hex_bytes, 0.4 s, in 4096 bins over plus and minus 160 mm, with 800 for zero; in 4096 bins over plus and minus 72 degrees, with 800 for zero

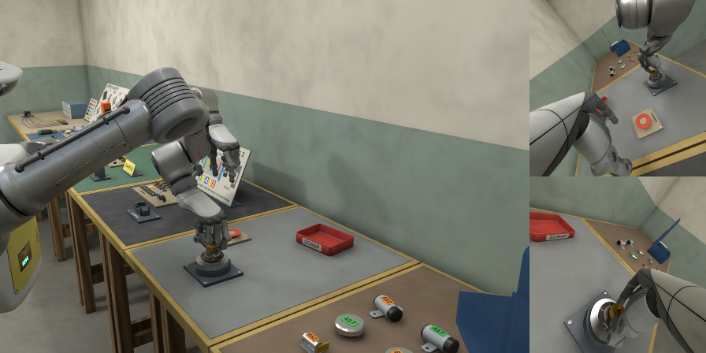R -132 493 1040, 0 100 0, 79 1 -61, 10, tips 17 32 121, 18 71 123, 7 47 73, -11 43 65. L -126 397 1329, 1 100 -2, -68 2 74, 44, tips 12 -9 134, 16 -93 135, 7 -47 80, -10 -43 71. Base. Camera 556, 0 29 96, 100 1 0

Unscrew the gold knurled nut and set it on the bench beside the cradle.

8088087EE7FA7F62CDFFF7F57F18098008008008008017C38008117DA800800800800800800927800800800800800800800800800800800800800800800
